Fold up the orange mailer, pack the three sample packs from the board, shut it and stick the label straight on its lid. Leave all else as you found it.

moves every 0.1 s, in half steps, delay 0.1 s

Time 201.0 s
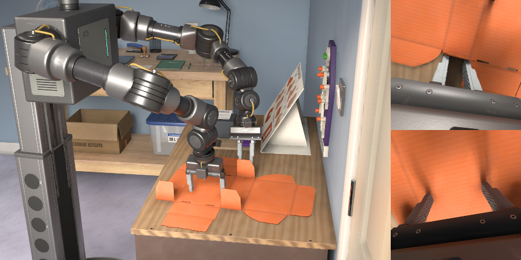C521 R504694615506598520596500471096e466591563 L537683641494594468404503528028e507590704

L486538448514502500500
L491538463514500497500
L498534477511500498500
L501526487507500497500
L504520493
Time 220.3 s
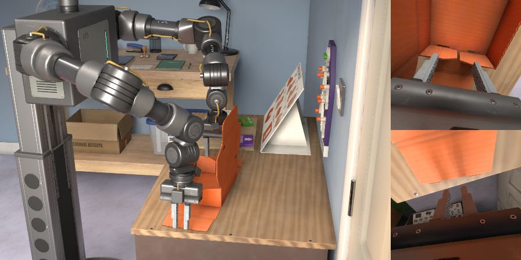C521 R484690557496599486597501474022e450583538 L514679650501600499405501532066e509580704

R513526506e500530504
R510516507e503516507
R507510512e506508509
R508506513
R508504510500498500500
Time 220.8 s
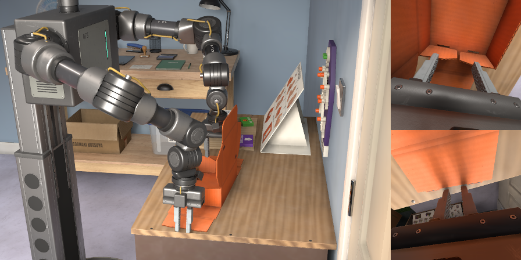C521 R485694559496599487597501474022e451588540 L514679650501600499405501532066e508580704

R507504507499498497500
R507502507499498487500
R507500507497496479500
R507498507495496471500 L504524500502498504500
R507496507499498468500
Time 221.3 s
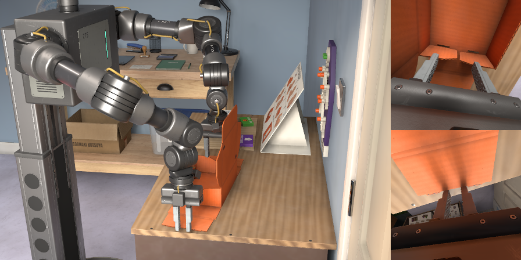C521 R485694559506598483597490476022e448588537 L514679650501600499405501533066e508580703

R506494509513504473500
R508492510527508480500
R508488510537506483500
R510484511540502486500e426498449
R510482514542500487500e427500455
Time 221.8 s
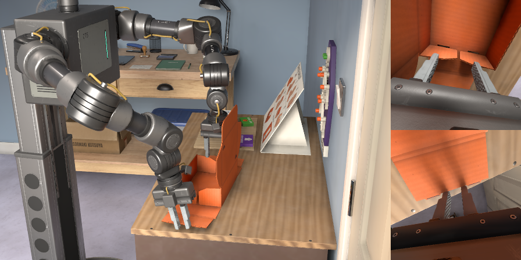C521 R485691560525597499592476469022e432588524 L514679650501600500405501532066e508580703

R512482515542498487500e431504463
R512480518534488484500e439506470
R512478518523476479500e450502477
R510480514508468477500e465498484
R507480512498464477500
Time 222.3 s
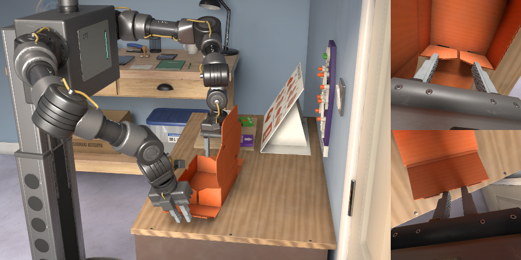C521 R487686563536589527592472472022e418588517 L514679650501600500405501532066e508580703

R506480513494464480500
R507482514493464478500
R507484514493464478500
R507486514491464480500
R507486514491464480500
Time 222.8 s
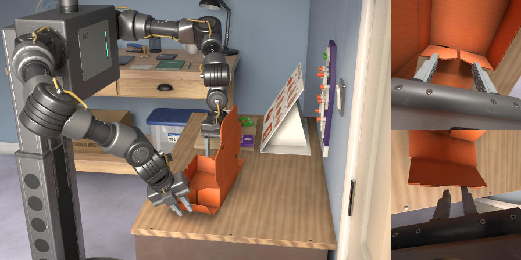C521 R487681565543584534589454502022e414587515 L514679650501600500405501532066e508580703

R509488515493466481500
R507494512496478488500
R504500505499490494500
hold
hold
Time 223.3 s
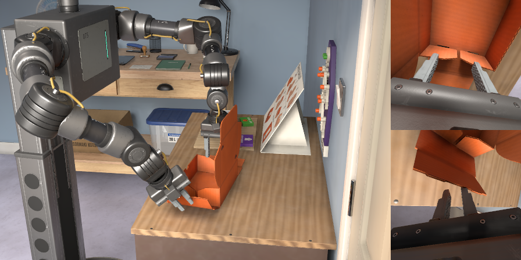C521 R488679568545580539581445520022e413587515 L514679650501600500405501532066e508580703

R506502499
R507500504498492496520
R510498511493480488500
R512498518492470483500e506498502
R513498520491466480500e508500503
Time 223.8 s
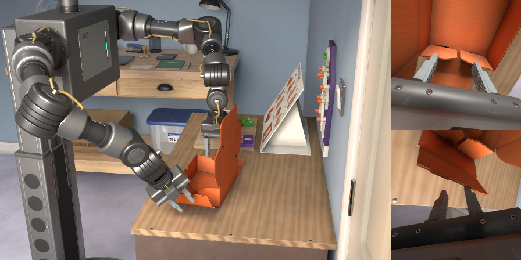C521 R488678569546579541576441529041e413587515 L514679650501600500405501532066e508580703

R510498521493464478500e508500503
R509500523493464478500
R509500523491464480500
R510500525491466480500
R513498528491466480500
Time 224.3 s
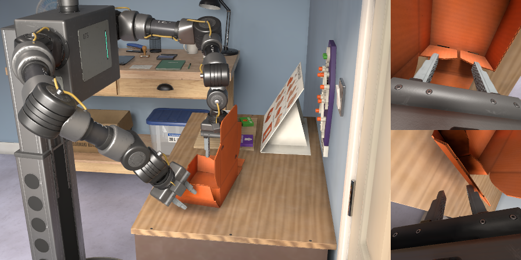C521 R490677574546574549551433553041e415587516 L514679650501600500405501532066e508580703

R512500529491466480500
R513500532491466480500
R513500535491466480500
R514500540491466480500
R517500551492470483500
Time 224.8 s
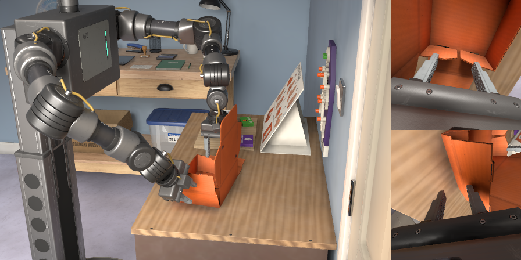C521 R492676582543570557520431569041e420588518 L514679650501600500405501532066e508580703

R516500560494476487500
R515500565497484491500e541504522
R513504556493492496500
R513508546484498502500
R513510535474504507500
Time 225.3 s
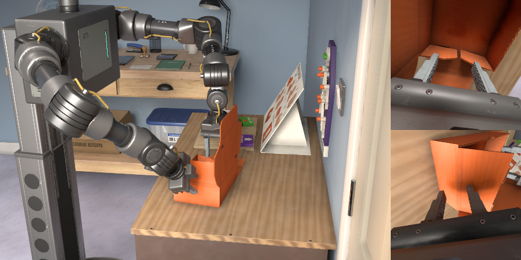C521 R494676596540569560503434575041e430589523 L515679650501600500405501532066e508580703

R514512523467508510500
R510516511464512512500
R508520505464514512500
R509522501464512512500
R509526501462512514500e580474571
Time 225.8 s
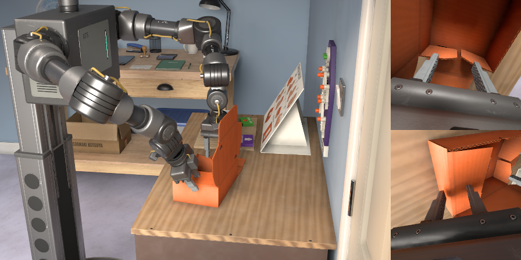C521 R495678600538586535513457589041e444583533 L514679650501600500405501532066e508580703

R510530499461512513500e583478582
R510532499461514513500e582484591 L502524504
R508534495461514513500
R505536492462512511500
R505540489470510509500e540530567
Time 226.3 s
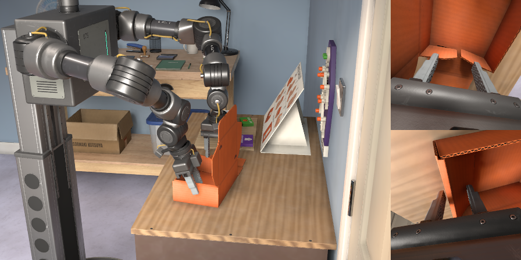C521 R496684601531595503525489596042e462580554 L514679650501600499405501532066e508580703

R501546484e511548531
R499540483493502503500e496540502
R500524486
hold
hold
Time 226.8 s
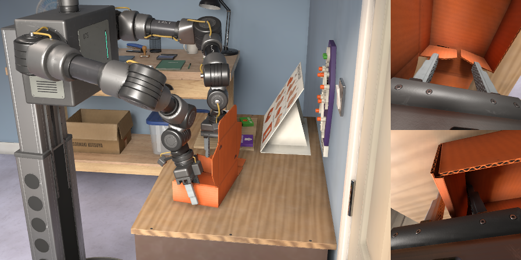C521 R496692598528596492528500596042e463587557 L514679650501600500405501532066e508580703

hold
R502502494499502502494
R502502489
R502500489500500500500
R503500495500500500494
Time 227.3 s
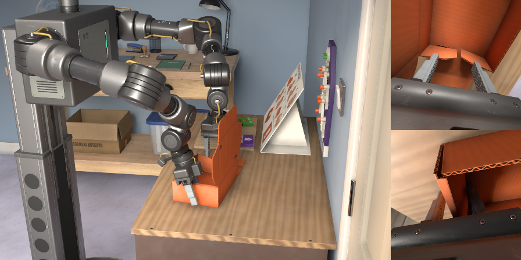C521 R496692597528596491529500596036e463587556 L514679650501600499405501532066e508580703

R504498498
R502498497499500502494
R504496498
R503498495499500502494
R503498495
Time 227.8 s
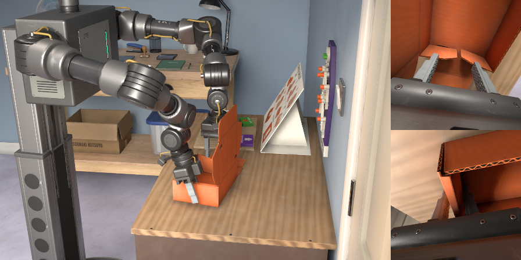C521 R496691597528596492529500596020e463586556 L514679650501600499405501532066e508580703

R503498495500500500494
R502496497
R502496497500500500495
hold
R502500494500498500496
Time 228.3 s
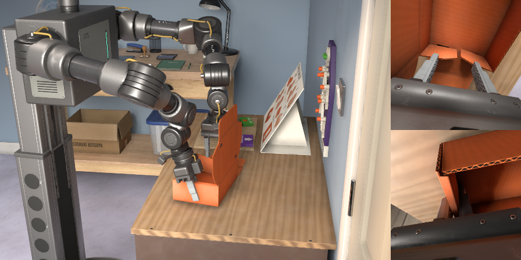C521 R496690597528596491529500596012e463585556 L515679650501600499405501532066e508580703

hold
hold
R500498496503498499500
R499502497503498499497
R499508497
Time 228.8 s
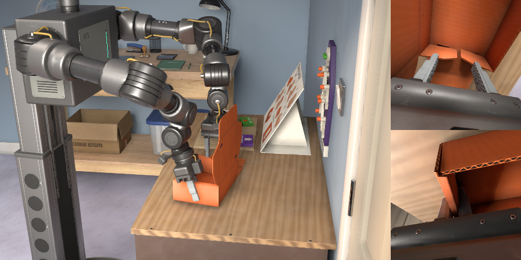C521 R496690597528596490530502595010e464585557 L515679650501600499405501532066e508580703

R499512497504496500497
R501514498
R501514498
R501518498
R501522498
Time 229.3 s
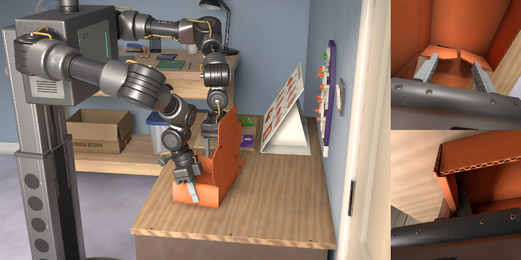C521 R496691597528596491530501595009e463586557 L514679650501600499405501532066e508580703

R501526498
R499530497
R499534497
R499534497502496501500
R501530498
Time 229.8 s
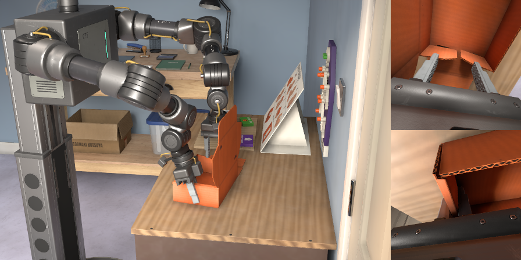C521 R496692597528596490531501595010e463588557 L514679650501600499405501532066e508580703

R501526498502496501504 L502514504
L502496504
L502488504
hold
hold
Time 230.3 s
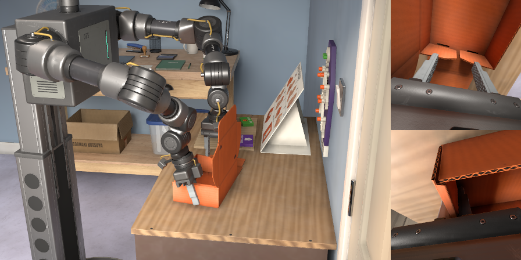C521 R496693597528595491530501595009e463588556 L514677651500600500405500532067e509579704

hold
L504502498
hold
hold
R501510498 L502500523500502500460
R501500498 L506502549500504500460
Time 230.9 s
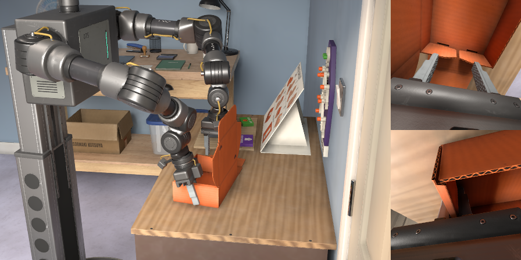C521 R496693597528595491530500595009e463588556 L514677651500600500405500532067e509578705

R501498498 L517518580504504498460
R500498500502500501504 L526536596508504498462
R489498491500504500500 L535550601512504496500e507518545
R480500480500506500500 L538554592515504495500
R475500469500506500500 L536550576515504495500
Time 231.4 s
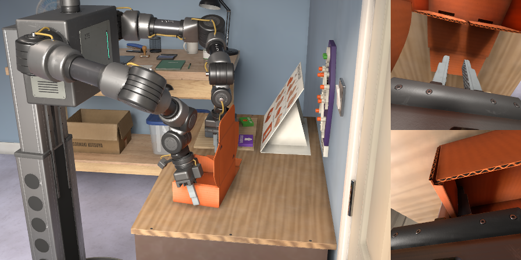C521 R495693595527596491530501595009e462587554 L520684672502600506406500535022e511581718

R476502470500506500500 L528540559512504496500
R484504480500506500500 L519522534507502497500
R493508493
R498508499
R499512502
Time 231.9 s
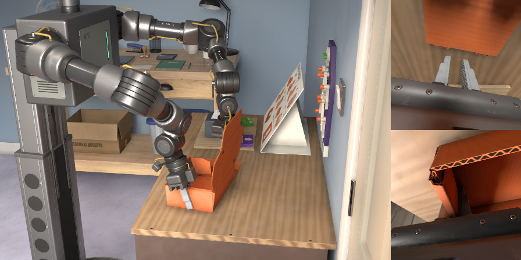C521 R491693590528596490534500594009e459588550 L525690682504599513407499537022e511584720

Re506500506
hold
hold
hold
hold
